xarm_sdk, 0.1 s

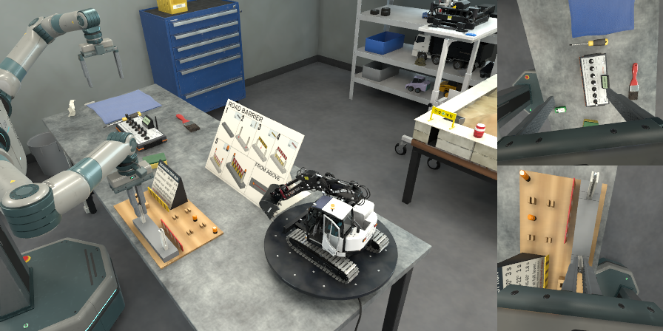R 447 -406 76, 0 0 -100, -98 -18 0, 11. L 509 276 305, 0 0 -100, 98 18 0, 128. Base. Camera 373 -1454 878, 35 76 -55, 89 -45 -6
right.set_servo_cartesian([446.6, -406.2, 75.8, 179.9, 0.2, -79.6])
right.set_gripper_position(72)
left.set_servo_cartesian([509.4, 275.9, 304.8, 179.9, 0.0, 100.1])
left.set_gripper_position(850)
base.move(0.0, 0.0, 0.0)

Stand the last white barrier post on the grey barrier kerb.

right.set_servo_cartesian([446.9, -405.8, 75.8, 179.9, 0.2, -79.6])
right.set_gripper_position(165)
left.set_servo_cartesian([509.3, 276.0, 304.8, 179.9, 0.0, 100.1])
